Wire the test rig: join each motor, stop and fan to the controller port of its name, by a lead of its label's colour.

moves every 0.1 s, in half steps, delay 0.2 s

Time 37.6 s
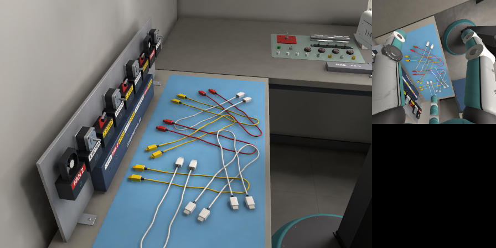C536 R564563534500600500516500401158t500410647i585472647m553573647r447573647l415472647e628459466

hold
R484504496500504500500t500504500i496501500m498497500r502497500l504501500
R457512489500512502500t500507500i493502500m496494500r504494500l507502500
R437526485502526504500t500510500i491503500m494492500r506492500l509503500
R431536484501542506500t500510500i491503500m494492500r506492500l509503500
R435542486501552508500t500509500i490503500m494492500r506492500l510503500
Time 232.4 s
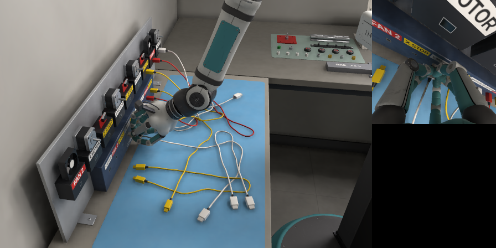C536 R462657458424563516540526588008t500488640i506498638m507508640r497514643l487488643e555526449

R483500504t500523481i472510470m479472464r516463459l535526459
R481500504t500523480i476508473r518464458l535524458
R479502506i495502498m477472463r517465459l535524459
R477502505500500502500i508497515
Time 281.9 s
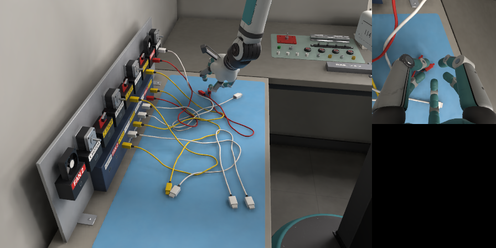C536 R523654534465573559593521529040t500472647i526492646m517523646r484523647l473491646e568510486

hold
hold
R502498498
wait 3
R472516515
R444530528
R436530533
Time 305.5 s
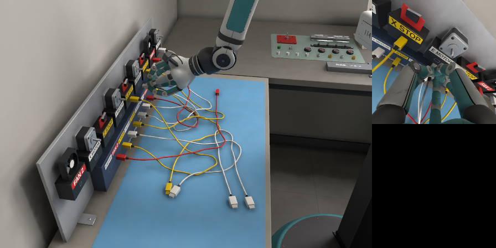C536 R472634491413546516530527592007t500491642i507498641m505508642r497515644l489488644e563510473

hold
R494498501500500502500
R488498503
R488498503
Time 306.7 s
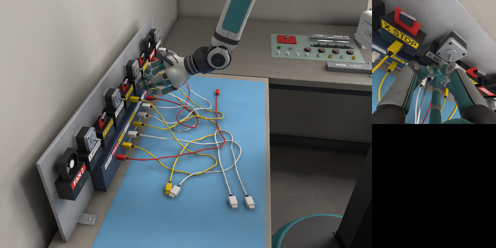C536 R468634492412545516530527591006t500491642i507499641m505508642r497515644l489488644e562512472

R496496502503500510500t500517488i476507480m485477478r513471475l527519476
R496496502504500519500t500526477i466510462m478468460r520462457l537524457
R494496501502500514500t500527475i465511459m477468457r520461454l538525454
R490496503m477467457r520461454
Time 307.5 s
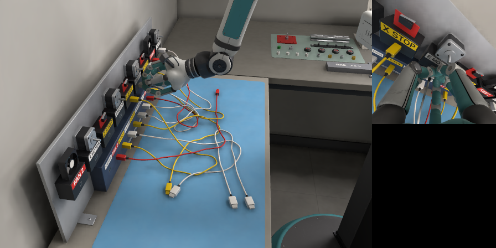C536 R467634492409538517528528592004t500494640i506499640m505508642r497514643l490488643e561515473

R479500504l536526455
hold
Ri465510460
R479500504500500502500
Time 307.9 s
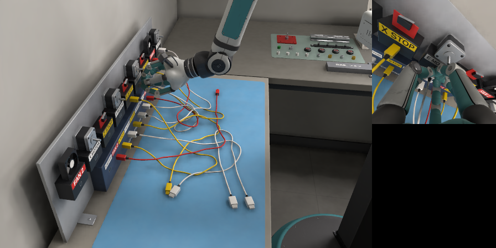C536 R467634492409538517528528592004t500494640i506500640m505508642r498514643l490487643e560516473

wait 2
R490498503t500523480i467509465m479469463r519464460l534525461
R496498502t500521483i470508469m480471467r517465465l532524465
R498496500t500519484i471508472m481472470r516467467l531523468
Rt500518485i472507474m482474472r516468469l529523470
Rt500518486i473507475m483474473r515468471l529522472
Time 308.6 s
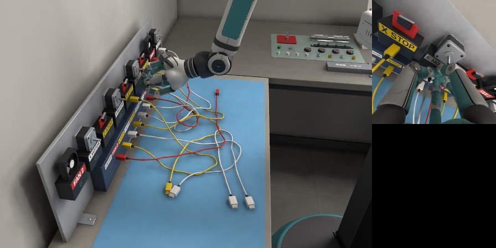C536 R467634492409537517528528592004t500494641i506499641m505508642r497514643l490487643e560515473

Ri474507476m483475474r515469472l528522473
Rt500515489i476506480m485477478r513471476l525521477
R496498502t500510493i483504487m488482485r509477483l519518484
R496500502t500507495i487503491m491486489r507480487l515516488
R498500502t500505497i490502493m493489492r505483490l512515491
R500500500498500502500t500504498i492502495m494491494r503485492l510514493
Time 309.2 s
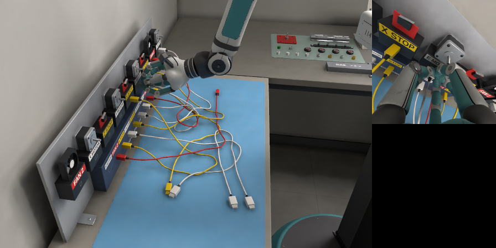C536 R467634492409537517528528592005t500492642i507499641m505508642r497515644l490487643e560516473

R502500502489500507500t500503498i493501496m495492495r502486493l508513494
R502500502480500514500t500503498i494501497m496494496r501487494l507512495
R502502504474502517500t500502499i496501498m497495497r500489496l505511496
R502502504474502519500t500491504i510497505m505507504r491500503l493505503
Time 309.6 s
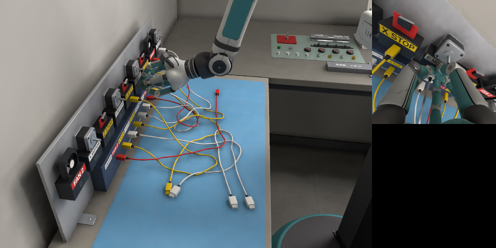C536 R467634492408536515527531591007t500490643i508498642m506508643r497515644l490488644e560516473

R504502502476502517500t500488503i513496504m507510503r487504503l488505503
R506502501478502514500t500486503i514495504m508511503r484507503l485505503
R512502499487502509500m505508501r486507502l487504501
R516500498t500499501i502499501m501502501r491500501l494505500
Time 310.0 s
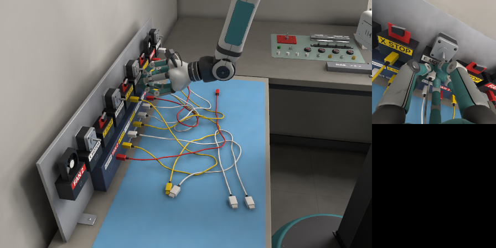C536 R467634493404526511523550583019t500483646i515495645m510513645r494518646l483489647e560521476

R523496497t500498500i502499500m501502500r499500499l500500499
R529494495i502500500m501502500r503499499
R541486491500498498500t500494499i506498499m503505500r502502499l500497499
R556476482499494494500t500493500i508498500m505506500r499504500l496497500
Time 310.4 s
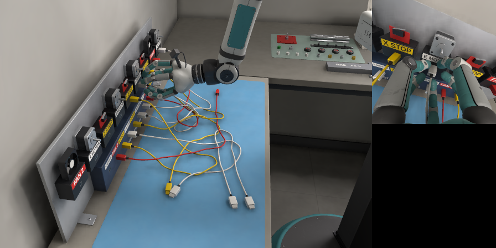C536 R470634492403523510522556580035t500476647i522492647m514519647r481522648l472494647e559522477

R575470464499486488500m504505500r498504500
R589472444500476484500i504499500
R591480424500464482500
R587490411502454480500
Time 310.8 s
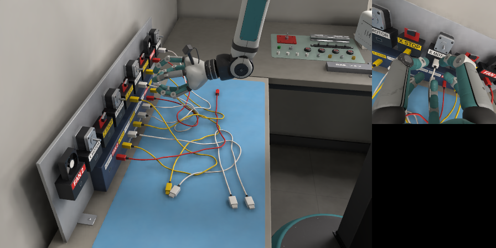C536 R482630488404528505521555581046t500469647i529491647m518525646r482525647l471491647e563513478

R580500402504444482500
R574508400506438485500
R566514399509434489500
R560518400511430493500
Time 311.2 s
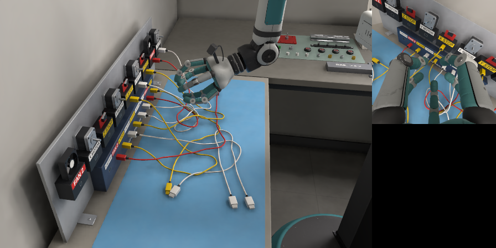C536 R500628468412541477501552585048t500468647i531490646m519526647r481526647l469490647e569502478

R551520405513428495500
R547522409514428498500
R542526412516430502500
R538528414518430504500
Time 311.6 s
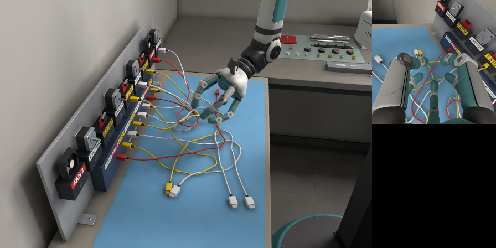C536 R513632446435549442463546581048t500468647i531490646m519526647r481526647l469490647e569500477

R534530415517430506500
R534532415517430508500
R534538413517432510500
R532542413515436510500
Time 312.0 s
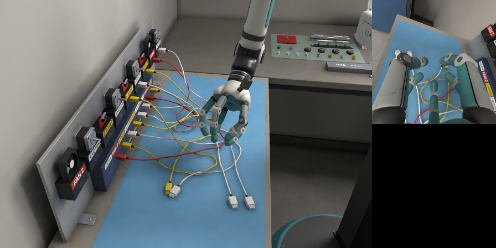C536 R522638427469557424425535556048t500468647i531490646m519526647r481526647l469490647e565503469

R529548423513444508500
R523550436509454507500
R517548456506470505500
R511542475502484502500
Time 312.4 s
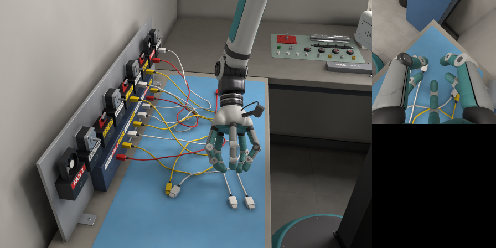C536 R530648408502565424405525519048t500468647i531490646m519526647r481526647l469490647e560510455

R505524491
hold
hold
hold
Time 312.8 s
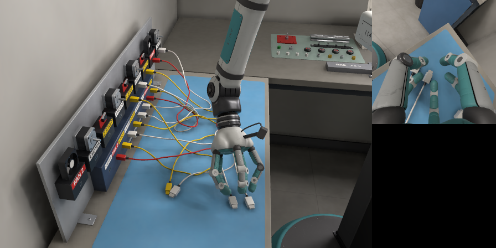C536 R532657401512567427403523505048t500468647i531490646m519526647r481526647l469490647e557518449

hold
hold
R502498504
hold
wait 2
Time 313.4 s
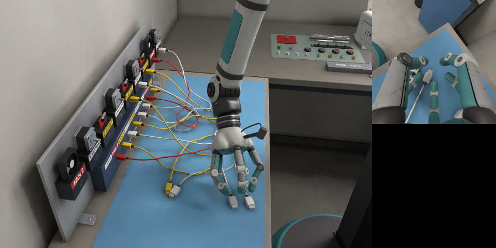C536 R532657402512567426403523505048t500468647i531490646m519526647r481526647l469490647e557518449

R494508499502500500500
R490518499
R494522499
R498522502
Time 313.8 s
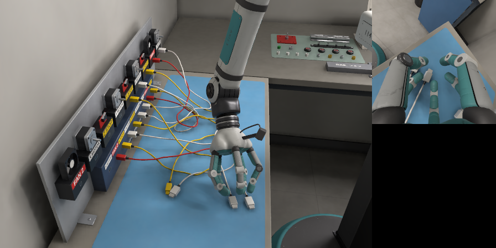C536 R531658401512567427403523505048t500468647i531490646m519526647r481526647l469490647e557519449

R502520502
R502516502t500502500i499500500m499499500r501498500l503501500
R502512502t500506500i495501500m497496500r503495500l506502500
R502510504t500509500i492502500m495493500r504493500l508503500
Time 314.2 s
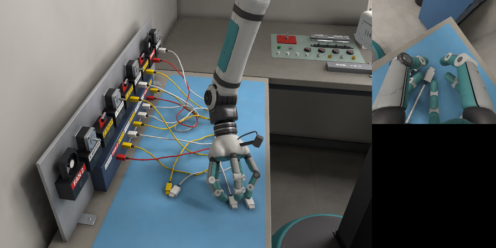C536 R531663401512567427403523505048t500468647i531490646m519526647r482526647l470490647e555524449

R502508502t500511500i490503500m494491500r504491500l508505500
R502506502t500511500i489504500m493491500r504490500l509505500
R504504502t500506500i489504500m493491500r497500500l498502500
R504504502t500506500i495502500m496495500
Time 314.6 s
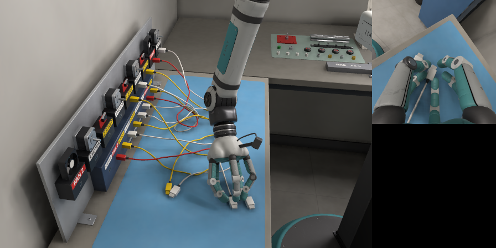C536 R530665402512568427403523505029t500479647i523492647m514519647r489520647l480491647e555525449

R502504502t500502499i497501499m498498499r496499499l498503499
R502506504t500506496i493502495m496494495r503490496l509507496
Rt500512492i483506488m490486488r509481490l519510490
Rt500518488i475508481m485479481r513474483l526514482
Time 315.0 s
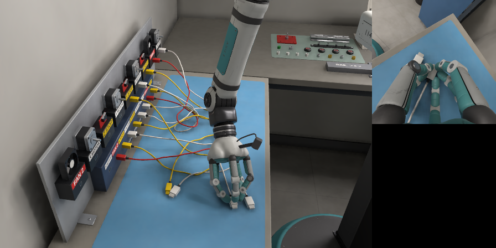C536 R530665402512568427403523505018t500485646i515495646m509513646r491519645l482490645e555526449

R504502500t500514491i480506485m487483485r510476484l523515483
Rt500512492i483505488m489484486r508478486l520515485
R504496500t500513492i483505487m488482485r509477485l521516484
R502490500t500515490i480506484m486480482r510475482l523517481
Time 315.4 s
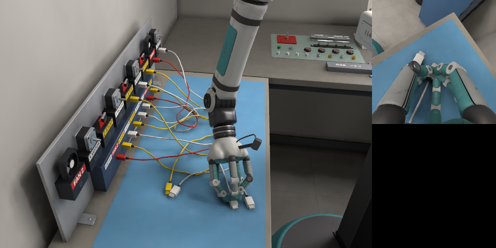C536 R530666403512567427403523505008t500491643i508498641m506509643r497516644l488489644e555527450

R502482500
R502474502
R502470502
R502472502i481505485
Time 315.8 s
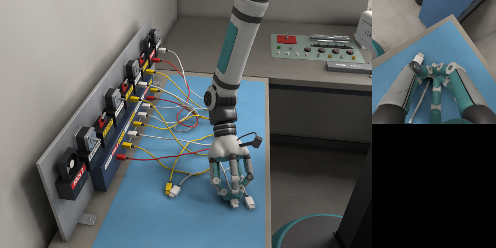C536 R530663403512567427403523505008t500491643i507498641m506509643r497516644l488489644e555524450

R502482500m487480482
hold
hold
Rl522518482
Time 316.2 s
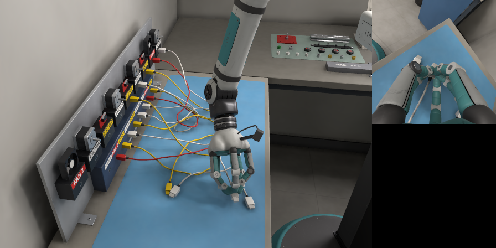C536 R531659403512567427403523505008t500491643i507498641m506509643r497516644l488489644e556521450

R500494502498502500500
R491468505496514502500
R477442507496530504500
R456440513494548503500m487479482
R440452517492564503500
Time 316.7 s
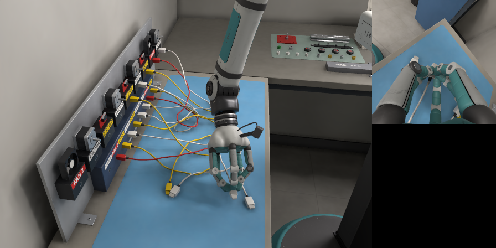C536 R529655403506566425403522512008t500491643i507498641m506509643r497516644l488489644e557519451

R432468516493570505500
R434480515497568506500
R436490515502564504500
R436496513504564504500
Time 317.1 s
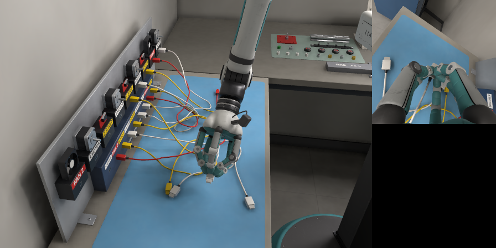C536 R514646406470563428418521553008t500491643i507498641m506509643r497516644l488489644e561509452

R436500511505562507500r509474482
R438502511505560507500
R438504511506560505500
R438508511504560504500
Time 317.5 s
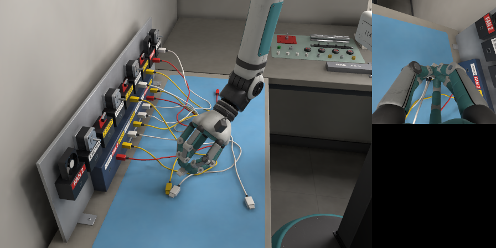C536 R499645410439563451450517585008t500491643i507498641m506509643r497516644l488489644e562507445

R436510511501558506500
R432512510499558506500
R428516512495558506500
R422522511491558507500
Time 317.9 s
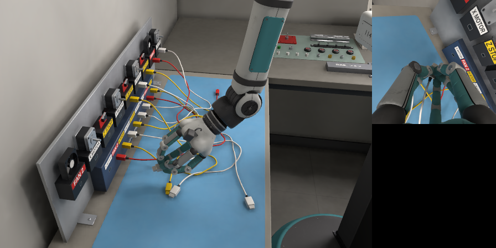C536 R485647413423561483490515598008t500491643i507498641m506509643r498515644l488489644e562511433

R418528511487554509500
R424530511487542507500l522519482
R438528511491524505500
R459520507496510504500
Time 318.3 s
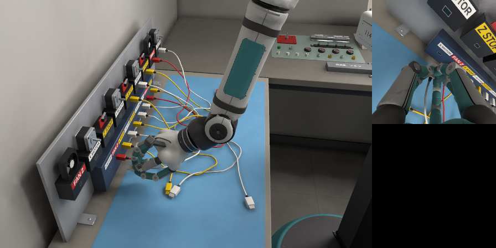C536 R468653417419557511528523593008t500491643i507498641m506509643r498515644l488489644e560523425

R481510504
Rm487479481r508474481
hold
hold
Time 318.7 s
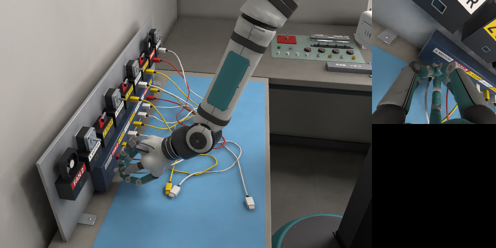C536 R460657418419556515535526590008t500491643i507498641m507509643r498515644l488489644e558532424

R494496501500502502500
R488496503
R490496503
R492496503
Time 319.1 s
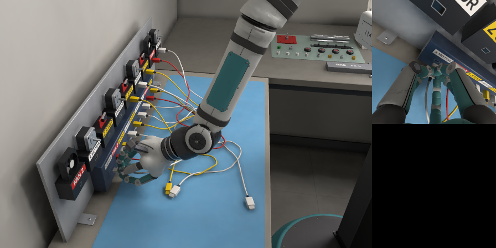C536 R459657418418556516535526590008t500491643i507498641m507509643r498515644l488489644e558533424

R494498503
R494498503
R494498503m486481482l521519482
R492496503i481506485r508473481l518520483
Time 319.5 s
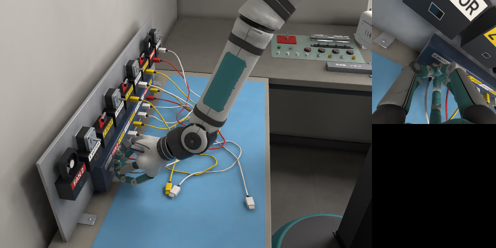C536 R457657418419556516536526590006t500492642i508498641m506508642r498516644l490489644e558534425

hold
R494498503
hold
Rl518520483
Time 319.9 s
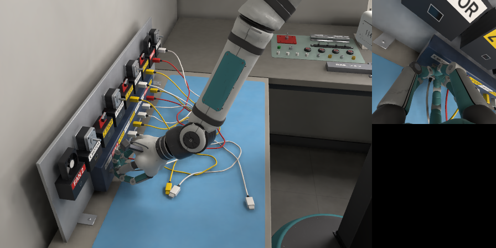C536 R457656418419556516536526590006t500492642i508498641m505508642r498516644l490489644e558534425

R494498503500500504500
R494498503501500510500l518521483
R494498503502500516500
R498500502500500514500r509474481l521516482
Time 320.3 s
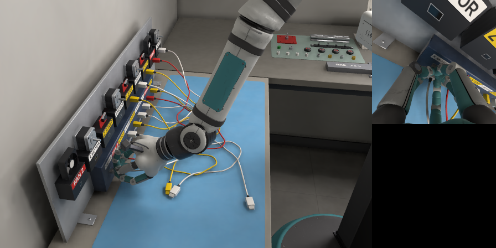C536 R457656418418555516535527590006t500492642i508498641m505508642r498516644l490489643e558534425

hold
Ri480506485m487481483
hold
Rr510473481
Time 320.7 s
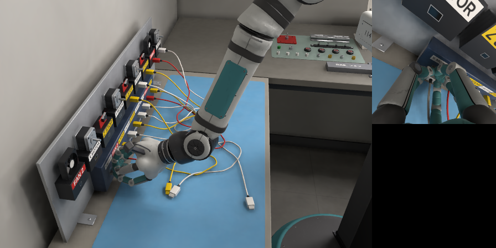C536 R456657418414549516533529590006t500493642i508498641m505508642r498516644l490489643e557537425

R498498502t500522482i470509471m481472469r516464466l532521467
R496498504t500527475i464511460m477468458r520460455l537524456
R491500505t500528474i464511459m478468457r520459453l537524454
R489500505500502500500l536523455
R492500503t500525476m479469458r519462456l537514458
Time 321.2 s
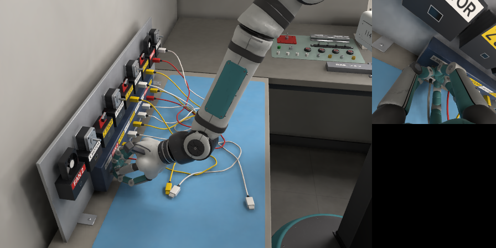C536 R456657418414549516533529590004t500494642i507499640m503507641r500516643l492490642e557537425

R492498503t500490506i508496506m506506505r491500504l493498505
R494498503t500493507i505497507m504503506r494497504l497499505
R496498504m504503505
Rt500497503i502498504r502496501l503503501
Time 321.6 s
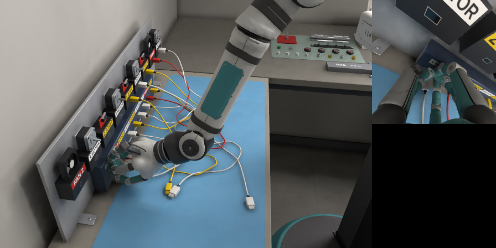C536 R453657419414549517534528590001t500495641i509499641m502506642r496514644l490495643e557539425

Rt500503498i496499498m496491495r506492495l510504494
Rt500516489i478505484m486476480r517477480l528510479
Rt500521484i471507476m481471472r521473472l534512471
Rt500516488i476506482m485476478r517479479l528509478
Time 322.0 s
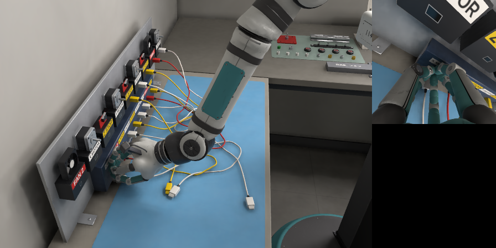C536 R454657419414549517534528590006t500492645i510499644m505510647r492511647l488496647e557539425

R500496504t500494503i505496504m504502502r500503502l499500501
R510494503t500495503i504496503m503500501r501503501l500501500
R512492501t500503498i494500497m496491494r507493495l511504493
Rt500513492i483504488m488481485r513484486l522508485
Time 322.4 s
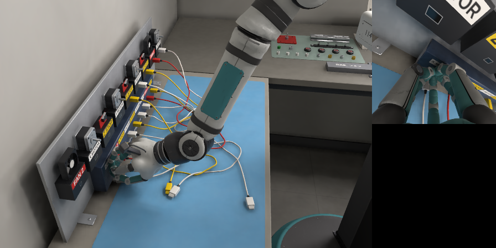C536 R453657419414549517534528590001t500494644i509499643m503508645r492507645l490496646e557539425

Rt500515490i479506485m486480483r515482484l525509482
Ri481506486r513484485l523508483
Rt500512492i481506487r513484486
Rt500512492
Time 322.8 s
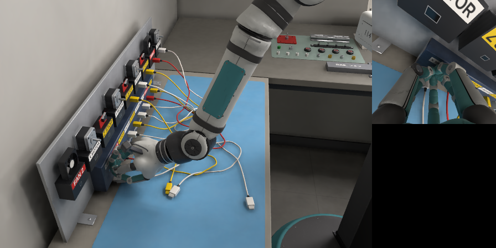C536 R454657419414549517534528590000t500493644i510498644m504506645r493507644l490496646e557538425

R504498502500502500500i482505487m489483485l522508484
R514500500500512498500t500505495i489503492m494489490r508491491l513506489
R526504499499524494500t500492500i503499499m504502498r498503498l498501497
R529504497497530492500t500483502i514496503m510512502r491512502l487497501
R527504495497530492500t500484503i514496503m510512503r491512503l486497502
